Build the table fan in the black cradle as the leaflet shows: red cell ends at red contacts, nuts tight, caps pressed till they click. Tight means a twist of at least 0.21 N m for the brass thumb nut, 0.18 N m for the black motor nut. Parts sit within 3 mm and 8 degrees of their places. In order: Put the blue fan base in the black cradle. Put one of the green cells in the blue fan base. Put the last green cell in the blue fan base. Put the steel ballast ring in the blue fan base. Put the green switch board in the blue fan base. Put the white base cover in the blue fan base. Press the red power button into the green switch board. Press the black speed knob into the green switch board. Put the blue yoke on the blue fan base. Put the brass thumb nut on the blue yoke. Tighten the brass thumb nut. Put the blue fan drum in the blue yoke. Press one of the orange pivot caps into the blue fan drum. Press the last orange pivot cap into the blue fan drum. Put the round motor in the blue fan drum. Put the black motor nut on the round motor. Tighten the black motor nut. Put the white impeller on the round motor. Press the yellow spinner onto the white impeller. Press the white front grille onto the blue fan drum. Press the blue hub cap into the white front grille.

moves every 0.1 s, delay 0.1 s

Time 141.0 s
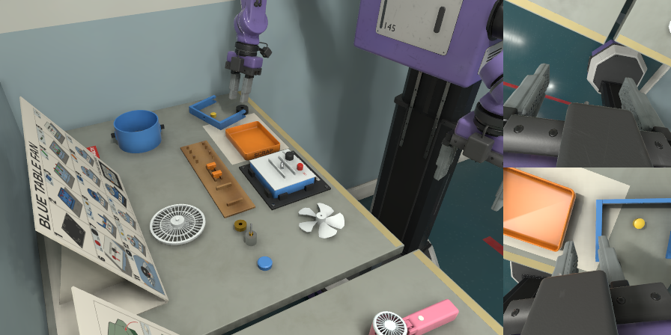C538 R488650522480594473420500560030e515519556 L594621387500600500436500577094e640506424

R491510507499512501500
hold
hold
hold
hold
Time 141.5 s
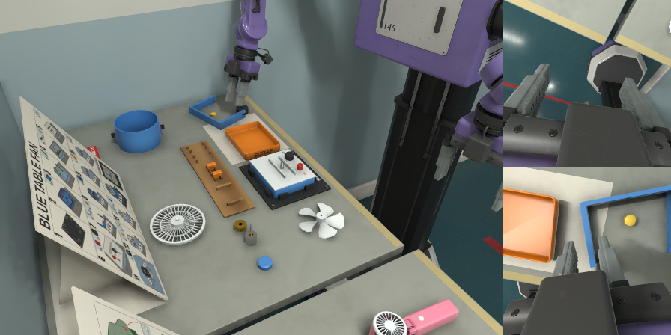C538 R486653523477594475427500568030e514521554 L594621387500600500436500577094e640506424

hold
R496510496
R493520492501501500500
R490529490
R490532490
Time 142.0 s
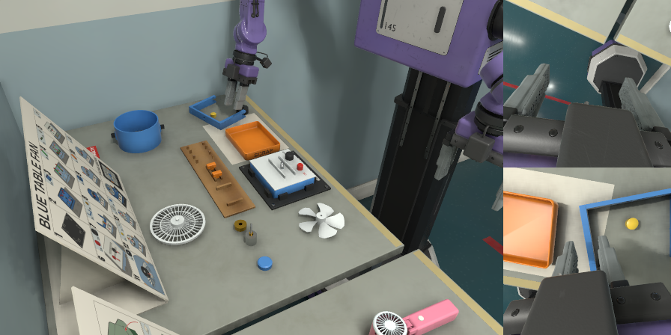C538 R484658521477594476427500569030e510525550 L594621387500600500436500577094e640506424

R492529492
R494524494
R497515496
hold
R500502499
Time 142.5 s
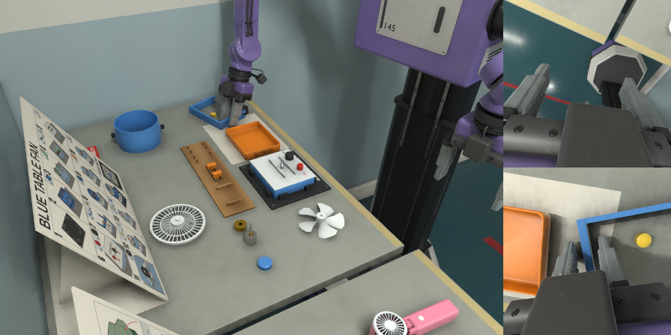C538 R481668519477594476428500569030e504534546 L594621387500600500436500577094e640506424

hold
hold
hold
R500500500500500500470
hold
hold
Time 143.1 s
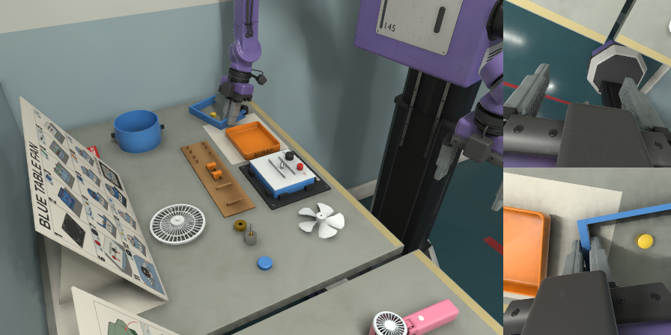C538 R481668519477594476428500569009e504534546 L594621387500600500436500577094e640506424

hold
R500493500
R500480500499500501500
R502468499501500498500
R507461496506501494500
R515463489512502489500
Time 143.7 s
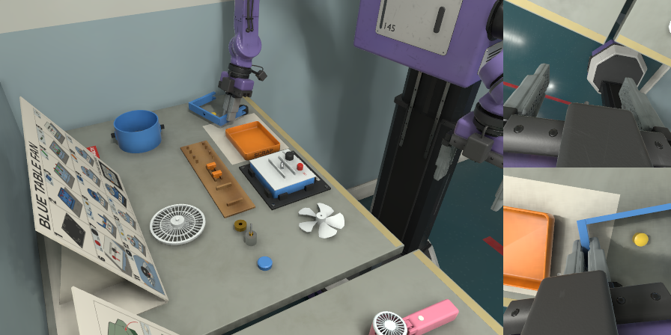C538 R481661518477594476428500569009e509526547 L594621387500600500436500577094e640506424

R523469480516503484500
R531476472519504481500
R536481467520505479500
R539483465521505477500
R541483464520505476500
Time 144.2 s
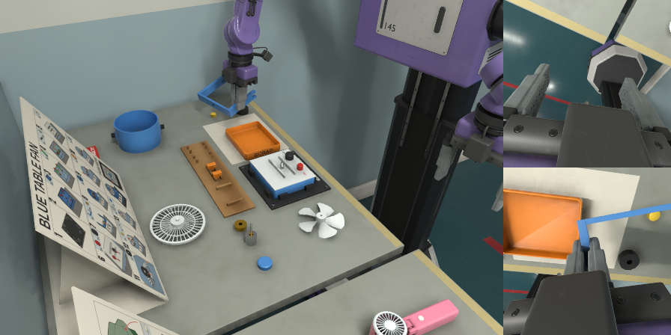C538 R493649509500600500432500573009e523518526 L594621386500600500436500577094e640506424

R541483464520505476500
R541486463519505476500
R541490462519505476500
R542494460519506475500
R542496460518506475500
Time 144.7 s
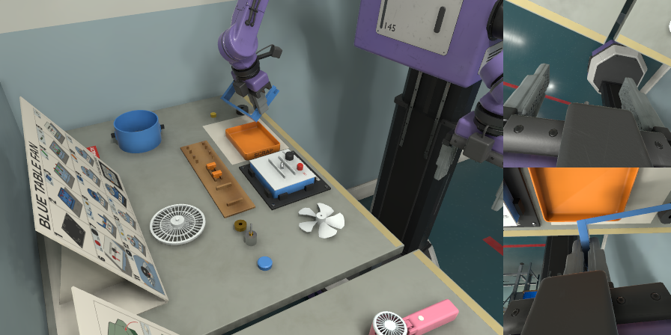C538 R510643494534590527438500578009e525527512 L594621387500600500436500577094e640506424

R542497460518506475500
R541497460517505474500
R541497459517506474500
R541496458516506473500
R541495458516506473500
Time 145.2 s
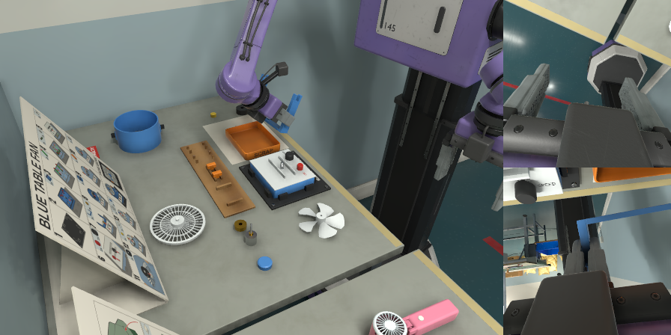C538 R527641477565562543445500583009e520548502 L594621387500600500436500577094e640506424

R539496458513506477500
R538498458509506483500
R535499461506506489500
R531500466503505494500
R522500475501504497500
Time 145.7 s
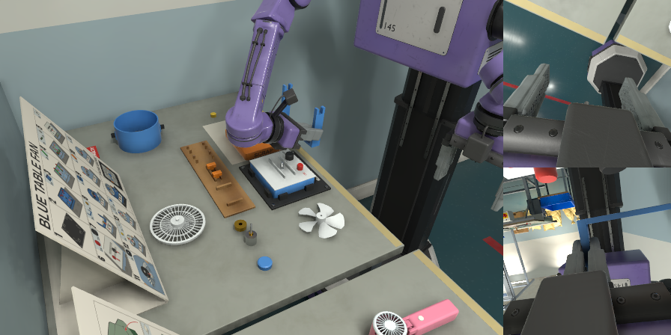C538 R543640460582535545452500588009e522569496 L594621387500600500436500577094e640506424

R513500485
R505500494500502500500
hold
hold
hold
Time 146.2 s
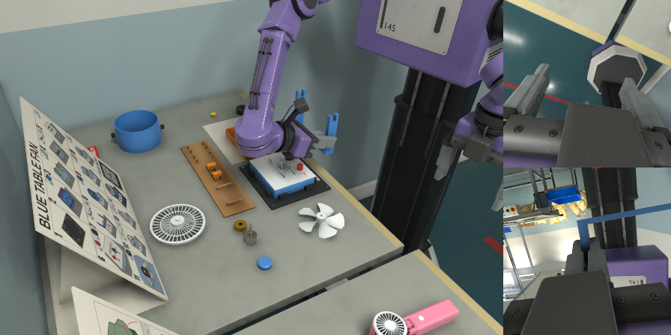C538 R547640455584534543454500589009e523571495 L594621387500600500436500577094e640506424

B501500500
B510500500
B524500500
B539500500
B547500500
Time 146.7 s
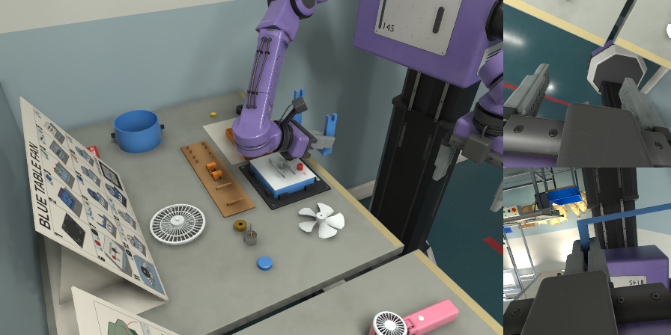C538 R543639451583535543454500589009e516571489 L590620383500600500436500577094e633506418

B547500499
B538500499
B523500500
hold
hold
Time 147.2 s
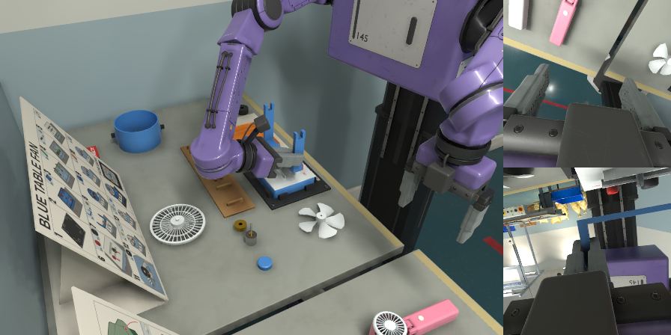C538 R526641437584534543455500589009e503571478 L573621369501600501436500577094e620506407

hold
hold
hold
hold
hold
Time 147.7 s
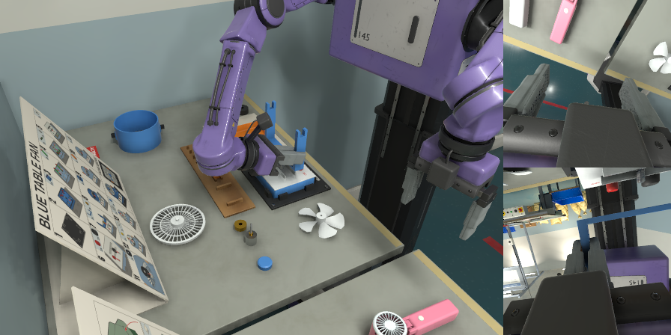C538 R527640438584534543454500589009e503571478 L574621370500600500436500577094e620506407

hold
hold
hold
hold
R500506500
